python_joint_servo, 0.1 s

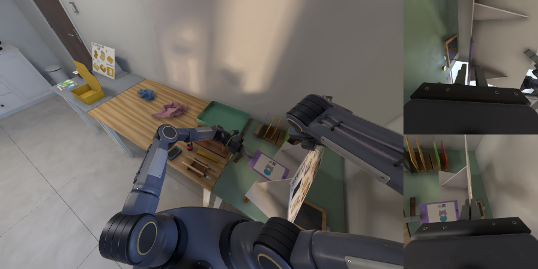R joints -43 -9 -26 115 -63 87 61, 349 -368 1136, 18 -62 -76, -59 -69 42, 3. L joints -3 90 38 57 23 71 -26, 429 -225 912, -59 -80 -9, -6 -7 100, 20. Torso joints 509. Base. Head 4 50. Camera 50 4 1519, 64 5 -77, 7 -100 0
right.servo_j([-0.757, -0.150, -0.459, 2.009, -1.108, 1.512, 1.071])
right.gripper.move(0.003)
left.servo_j([-0.052, 1.569, 0.671, 0.994, 0.397, 1.243, -0.445])
left.gripper.move(0.020)
torso.move(0.509)
base.move(0.000, 0.000, 0.000)
head.move(0.071, 0.872)

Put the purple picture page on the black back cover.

right.servo_j([-0.757, -0.148, -0.458, 2.006, -1.106, 1.516, 1.067])
right.gripper.move(0.000)
left.servo_j([-0.072, 1.578, 0.677, 1.011, 0.404, 1.203, -0.450])
